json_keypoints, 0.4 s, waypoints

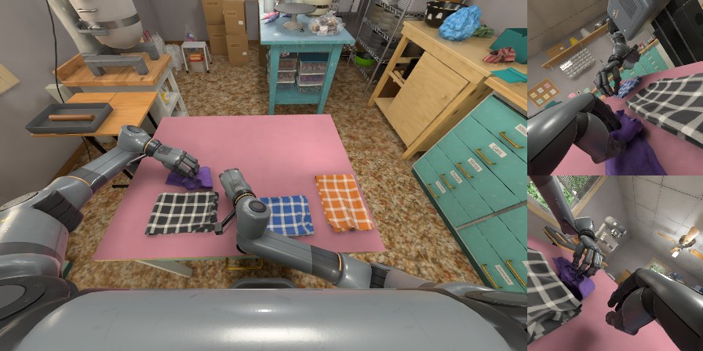R 451 121 183, 48 22 -85, 76 38 53, 6, tips 17 35 123, 25 58 125, 6 58 125, -14 59 121. L 517 285 150, -12 -41 -91, 22 88 -42, 20, tips 17 -29 124, 25 -64 125, 6 -66 124, -14 -64 121. Base. Head 0 54. Camera 123 0 696, 58 0 -81, 0 -100 0
{"right": {"points": [393.6, 94.6, 284.8, 440.7, 116.1, 175.7, 460.9, 126.2, 189.6], "thumb": [17.2, 35.4, 123.2], "index": [24.5, 58.5, 124.8], "middle": [5.6, 58.3, 124.5], "ring": [-13.6, 58.8, 121.3]}, "left": {"points": [532.0, 333.6, 258.9, 521.7, 302.3, 141.8, 512.8, 267.3, 158.8], "thumb": [17.1, -28.5, 123.6], "index": [25.0, -63.9, 124.9], "middle": [5.6, -65.8, 124.4], "ring": [-14.1, -64.4, 121.3]}, "base": [0.0, 0.0, 0.000], "head": [-0.001, 0.949]}

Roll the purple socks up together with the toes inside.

{"right": {"points": [393.4, 94.6, 285.0, 440.5, 116.1, 175.9, 460.7, 126.2, 189.8], "thumb": [17.3, 35.3, 123.2], "index": [24.2, 57.8, 125.1], "middle": [5.6, 58.5, 124.6], "ring": [-14.0, 59.0, 121.3]}, "left": {"points": [532.9, 339.3, 253.3, 518.3, 290.1, 144.3, 514.1, 273.3, 154.3], "thumb": [19.1, -55.7, 114.2], "index": [23.8, -46.8, 119.5], "middle": [5.6, -57.4, 122.2], "ring": [-14.0, -57.1, 121.3]}, "head": [-0.001, 0.946]}
